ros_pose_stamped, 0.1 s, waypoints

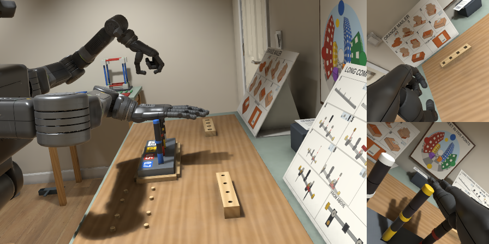R 539 -18 86, 47 0 -88, 88 0 47, 29, tips 55 104 74, 27 143 97, 5 153 102, -18 145 98, -40 123 85. L 444 417 215, 0 0 -100, -100 0 0, 15, tips 17 -26 107, 17 -68 108, 6 -43 74, -9 -40 66, -21 -39 59. Base. Camera 581 -996 371, -2 97 -24, 100 0 -10
right_pose: {position: {x: 0.5391, y: -0.0184, z: 0.0856}, orientation: {x: 0.688, y: 0.684, z: 0.171, w: 0.172}}
right_gripper: {position: 0.0292}
right_thumb: {thumb_x: 0.0554, thumb_y: 0.1039, thumb_z: 0.0741}
right_index: {index_x: 0.0268, index_y: 0.1431, index_z: 0.0965}
right_middle: {middle_x: 0.0045, middle_y: 0.1530, middle_z: 0.1022}
right_ring: {ring_x: -0.0175, ring_y: 0.1449, ring_z: 0.0977}
right_little: {little_x: -0.0395, little_y: 0.1229, little_z: 0.0852}
left_pose: {position: {x: 0.4440, y: 0.4171, z: 0.2147}, orientation: {x: -0.706, y: 0.708, z: -0.001, w: 0.000}}
left_gripper: {position: 0.0148}
left_thumb: {thumb_x: 0.0173, thumb_y: -0.0258, thumb_z: 0.1065}
left_index: {index_x: 0.0172, index_y: -0.0680, index_z: 0.1077}
left_middle: {middle_x: 0.0063, middle_y: -0.0432, middle_z: 0.0740}
left_ring: {ring_x: -0.0095, ring_y: -0.0398, ring_z: 0.0656}
left_little: {little_x: -0.0215, little_y: -0.0391, little_z: 0.0592}
base: {forward: 0.0000, left: 0.0000, turn_left: 0.000}

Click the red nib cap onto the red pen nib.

right_pose: {position: {x: 0.5366, y: -0.0176, z: 0.0647}, orientation: {x: 0.687, y: 0.686, z: 0.168, w: 0.170}}
right_gripper: {position: 0.0303}
right_thumb: {thumb_x: 0.0556, thumb_y: 0.1036, thumb_z: 0.0755}
right_index: {index_x: 0.0269, index_y: 0.1431, index_z: 0.0965}
right_middle: {middle_x: 0.0046, middle_y: 0.1531, middle_z: 0.1021}
right_ring: {ring_x: -0.0175, ring_y: 0.1441, ring_z: 0.0983}
left_pose: {position: {x: 0.4429, y: 0.4177, z: 0.2147}, orientation: {x: -0.706, y: 0.708, z: -0.002, w: 0.000}}
left_gripper: {position: 0.0146}
left_middle: {middle_x: 0.0064, middle_y: -0.0432, middle_z: 0.0737}
left_little: {little_x: -0.0213, little_y: -0.0391, little_z: 0.0590}
base: {forward: -0.0001, left: -0.0007, turn_left: -0.001}
